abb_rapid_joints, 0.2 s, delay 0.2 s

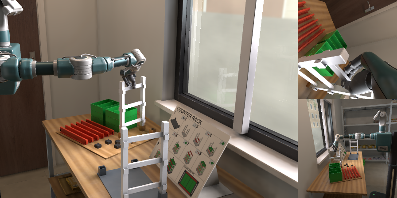R joints 90 5 -87 39 127 -72 -105, 682 107 295, 35 24 -90, -56 83 0, 4, tips 15 36 125, 24 55 126, 6 55 125, -10 40 65, -21 39 59. Torso joints 730. Base. Camera 394 -1628 776, 21 93 -30, 98 -21 2
MoveAbsJ [89.9,5.3,-87.1,38.8,127.0,-71.7,-105.3], vmax, fine, tool0;
g_MoveTo 3.8;
Set_thumb [15.2,36.1,124.7];
Set_index [24.3,54.6,126.2];
Set_middle [6.1,55.2,125.5];
Set_ring [-9.7,40.1,65.3];
Set_little [-21.2,39.3,58.9];
Set_torso [730.2];
Set_base [0.0,0.0,0.0];

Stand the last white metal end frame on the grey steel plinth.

MoveAbsJ [91.8,5.2,-86.0,38.7,126.8,-73.4,-103.9], vmax, fine, tool0;
g_MoveTo 0.0;
Set_thumb [17.2,56.7,117.8];
Set_index [21.5,43.1,121.8];
Set_middle [6.1,47.2,121.5];
Set_ring [-9.6,40.0,60.0];
Set_little [-20.2,39.7,54.7];
